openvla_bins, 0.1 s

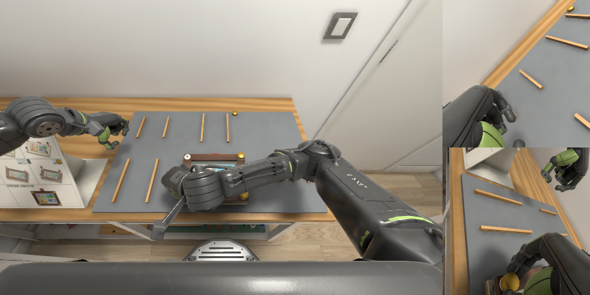R -123 137 510, 0 54 84, -77 -54 34, 18, tips 14 28 124, 23 62 125, 6 61 125, -11 43 56, -22 41 51. L -326 -23 553, 0 59 81, -25 78 -57, 14, tips 17 -26 106, 17 -67 108, 6 -44 74, -10 -40 66, -21 -39 60. Base. Head 0 54. Camera 570, 0 -59 -81

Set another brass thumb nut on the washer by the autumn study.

128 128 128 128 137 140 10 128 124 129 128 130 129 128 131 129 128 128 128 128 128 128 128 128 128 128 128 128 38 128 128 128 128 128 128 128 128 128 128 128 128 128 128 128 128 128 128 128 128
